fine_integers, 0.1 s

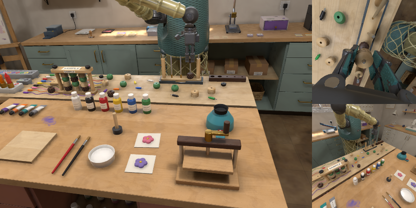R 557 1 991, 0 0 -100, -99 15 0, 39. Base. Camera 1854 -112 1467, -86 -7 -51, -4 100 -7
55688,64,99113,-20420,23873,-38,3869,0,0,0

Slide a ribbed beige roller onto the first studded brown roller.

55706,34,95394,-20419,23862,-25,25,-5,0,-3
